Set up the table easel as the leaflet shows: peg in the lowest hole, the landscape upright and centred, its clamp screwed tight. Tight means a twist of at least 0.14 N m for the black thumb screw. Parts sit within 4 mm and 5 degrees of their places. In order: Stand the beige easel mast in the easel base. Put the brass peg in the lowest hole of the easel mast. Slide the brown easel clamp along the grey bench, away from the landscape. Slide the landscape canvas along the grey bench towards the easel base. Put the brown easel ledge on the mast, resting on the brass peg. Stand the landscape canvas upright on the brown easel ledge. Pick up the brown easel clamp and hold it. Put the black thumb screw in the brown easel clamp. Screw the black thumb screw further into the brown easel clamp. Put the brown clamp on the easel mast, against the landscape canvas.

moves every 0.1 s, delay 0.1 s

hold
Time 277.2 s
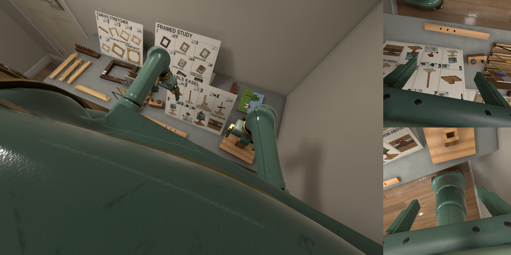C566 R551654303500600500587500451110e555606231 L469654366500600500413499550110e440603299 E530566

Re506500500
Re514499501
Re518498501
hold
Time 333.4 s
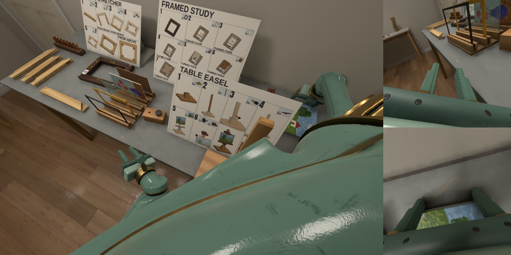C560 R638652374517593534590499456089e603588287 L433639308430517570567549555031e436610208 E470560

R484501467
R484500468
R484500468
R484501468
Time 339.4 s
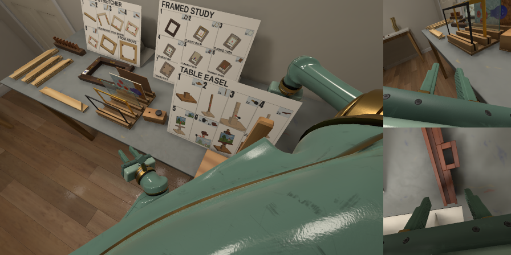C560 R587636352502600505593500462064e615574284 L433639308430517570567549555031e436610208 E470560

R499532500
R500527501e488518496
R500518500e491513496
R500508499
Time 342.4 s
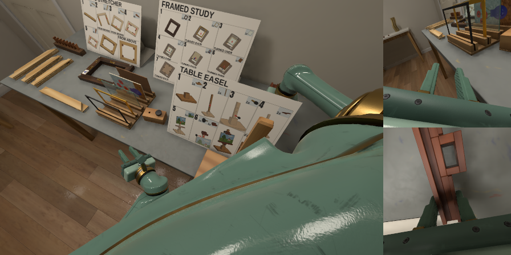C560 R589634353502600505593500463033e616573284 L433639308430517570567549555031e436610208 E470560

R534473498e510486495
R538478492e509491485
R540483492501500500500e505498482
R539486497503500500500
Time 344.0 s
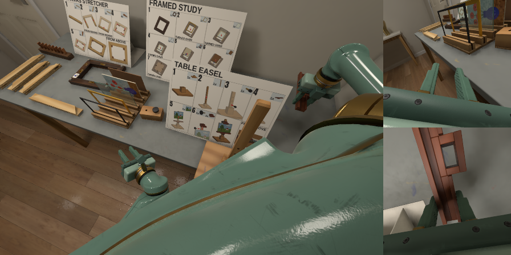C560 R611623351501600505593501463033e620569280 L433639308430517570567549555031e438610209 E470560

B491549444
B490552441
B490553440
B491552441
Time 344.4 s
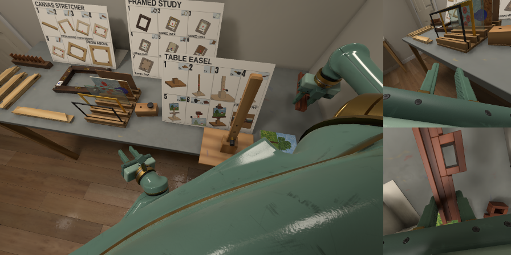C560 R611623351501600505593501463033e620570281 L433639308430516570567549556031e439610209 E470560

B491549443
B491546447
B492542453
B493536460
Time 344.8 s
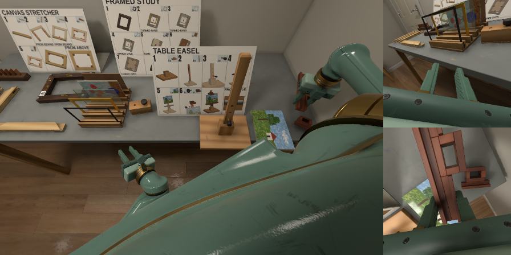C560 R611623351501600505593501463033e620570277 L433639308430516570567549556031e436610209 E470560

B494529467
B495521476
B497513485
hold
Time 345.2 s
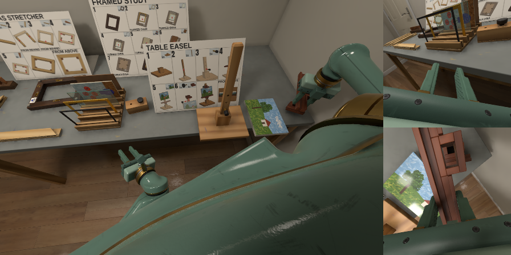C560 R611622351501600505593501463033e620570277 L433639308430517570567549555031e436610209 E470560

L500500501
hold
hold
hold
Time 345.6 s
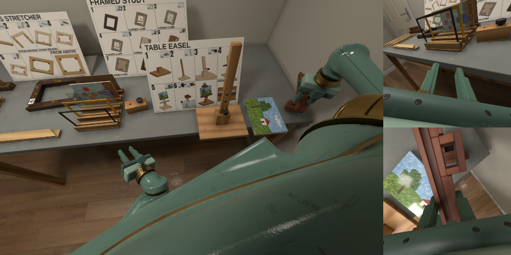C560 R611623351501600505593501463033e620569277 L433639308430517570567549555031e436610208 E470560

hold
hold
R483490486503501506500 L503485505514501495504
R466480473505503513500 L507471510528501490509
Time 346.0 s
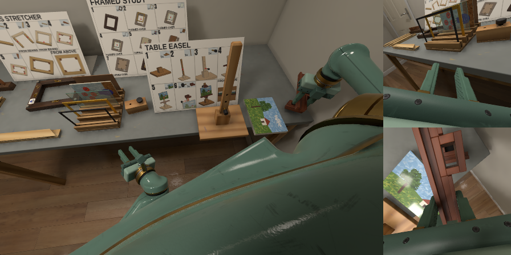C560 R608621348498600507592505462033e620570273 L433636309431513572569542559036e436610208 E470560

R459476469504503516500 L507467511533503488500
R458477471501503517500e499502473 L507468511533505487504
R456478473499504518500 L507469512532507486500
R454477474497505518500 L506469511532509486505
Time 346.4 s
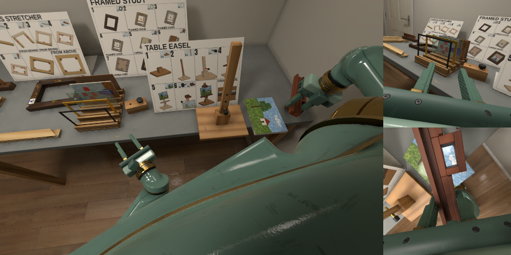C560 R590611336474596511586528457033e620571260 L437622314437489577578495563044e436610210 E470560

R453476475495505518500 L506469509532511486500
R452476477493505519500e501496493 L506470508531512485504
R451476480491505519500e501498498 L505471509529513485500
R450476482490506518500e501498503 L505470509529515485505
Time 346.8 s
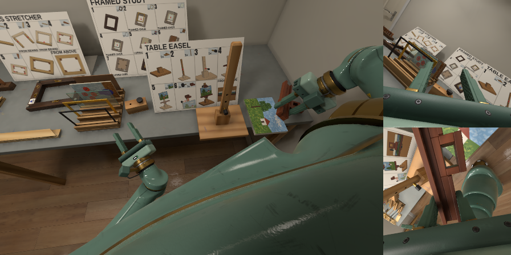C560 R566599325447585504570546445033e621569257 L440607318447463577580449530058e433609215 E470560

R449476484488506518500e502498507 L505470508529517485500
R448475486486507518500e502499512 L505471507528518486505
R448475489485507518500e501500517 L506471507527520486500
R449475491484507518500e498504520 L506470507526521486500
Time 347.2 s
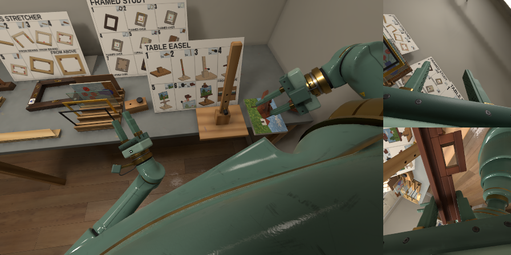C560 R546590320430571495553548430033e622568262 L442596321458444571571430488063e430608221 E470560

R449474494482507518500e497506524 L506470506526522487500
R448474496481508517500e495506528 L506469506525523488500
R448475500480508517500 L506469506524524489500
R449474502479508517500 L507470505523524490504
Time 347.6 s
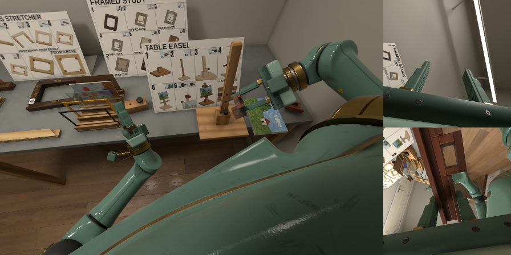C560 R521578318412545486531533411033e620570274 L445581324470424557540436435063e428605229 E470560

R450474505478508517500 L506476504518520492500
R451474508478507517500e484512534 L505482503513514495500
R452474512477507518500e478518532 L502490501507508498497
R452474515476508518500e473522529
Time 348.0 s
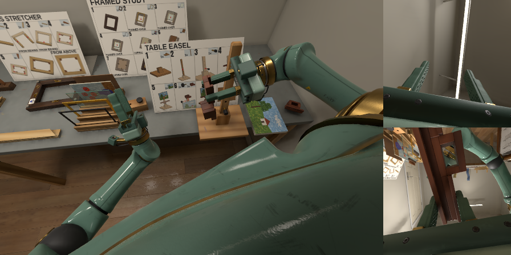C560 R499567322402515484517506402033e613574290 L447574325476417549523446419064e428602235 E470560

R454475517477507518500e467527525
R457475519477506519500e461531520
R460476522477506519500e456533514
R462476525478506519500e452533510
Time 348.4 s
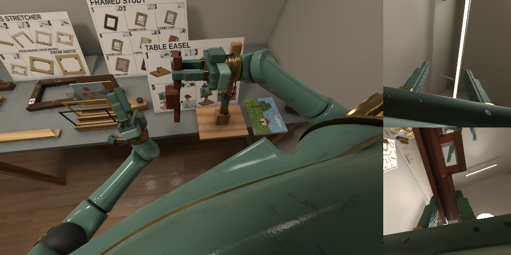C560 R480557331402483493511475404033e596587299 L447574325475417550523445419064e428602235 E470560

R464477526479505519500e447531505
R467478528480504520500
R470479530482504520500
R473481530483504520500
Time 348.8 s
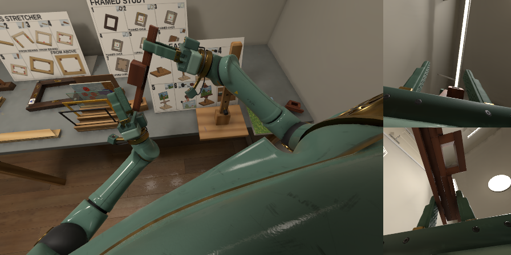C560 R466547344411455507517453414033e571600300 L447574325475417550523445419064e428602235 E470560

R479484525486503517500
R486489519490503512500
R494494510495502506500
hold
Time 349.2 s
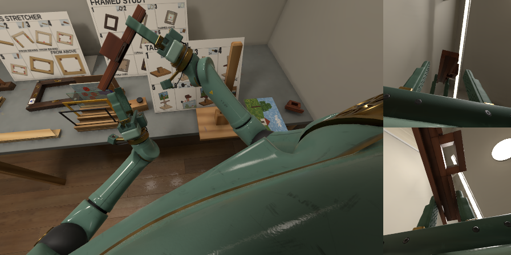C560 R461544350419444516522445419033e554604297 L447574325475417550523445419064e428602235 E470560

R500499500
R500499500500500501500
hold
hold
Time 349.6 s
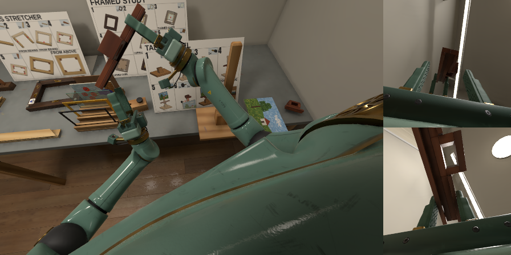C560 R461543350419443516523446419033e553605296 L447574325476417550523445419064e428602235 E470560

hold
hold
hold
R501499499
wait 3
